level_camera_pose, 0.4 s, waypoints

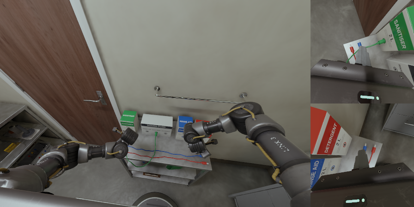R 321 722 294, 51 83 21, 38 0 -93, 0. L -230 721 367, -43 84 34, 62 0 79, 0. Base. Camera 879, 0 70 71, 100 0 0
R580681324551583521538500407000 L442680342457584534562500579000 B500500500

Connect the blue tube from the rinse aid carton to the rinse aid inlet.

R583687325552584515526500403040 L440686344454584528552500585040
